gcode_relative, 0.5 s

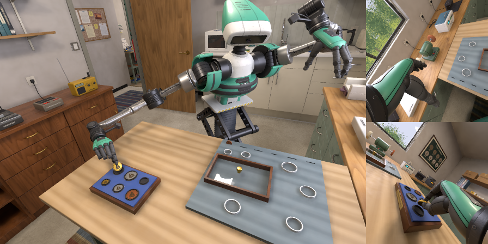R 254 -737 69, 67 15 -72, 71 16 69, 0, tips 15 41 124, 16 55 125, 7 45 62, -10 43 56, -22 42 51. L 493 27 363, 0 0 -100, -100 0 0, 96, tips 15 12 123, 21 -106 124, 4 -106 125, -13 -107 122, -28 -104 102. Base. Camera 905 -671 564, -81 31 -49, 39 92 -8

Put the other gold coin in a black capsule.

T1 G91 G1 X-2.1 Y-0.7 Z-8.2
